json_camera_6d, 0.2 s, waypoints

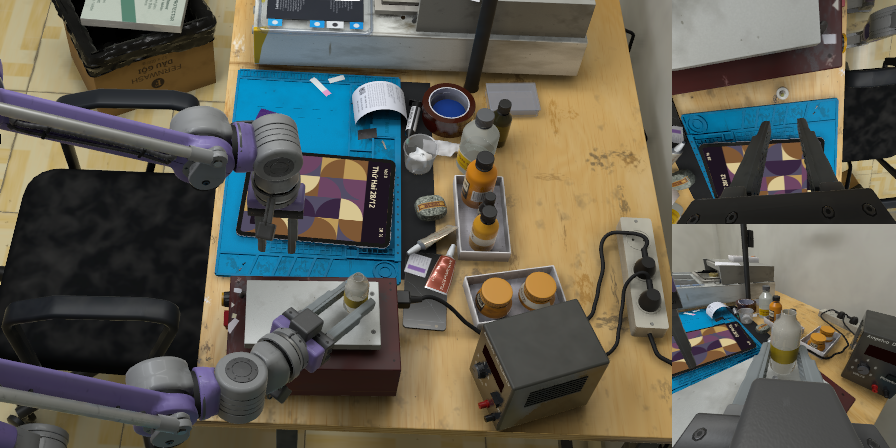R 28 105 1513, 63 -44 64, 75 57 -35, 33. L -91 31 1637, -4 57 82, -100 -7 0, 34. Camera 1455, 4 -57 -82
{"right": {"position": [0.028, 0.105, 1.513], "rotation": [0.205, -0.698, -0.687, 0.746, 0.566, -0.352], "gripper": 0.033}, "left": {"position": [-0.091, 0.031, 1.637], "rotation": [-0.054, 0.820, -0.570, -0.998, -0.066, 0.000], "gripper": 0.034}}

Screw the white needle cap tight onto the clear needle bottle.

{"right": {"position": [0.028, 0.105, 1.513], "rotation": [0.204, -0.697, -0.687, 0.746, 0.565, -0.353], "gripper": 0.025}, "left": {"position": [-0.093, 0.040, 1.652], "rotation": [-0.031, 0.821, -0.570, -0.998, -0.053, -0.022], "gripper": 0.034}}
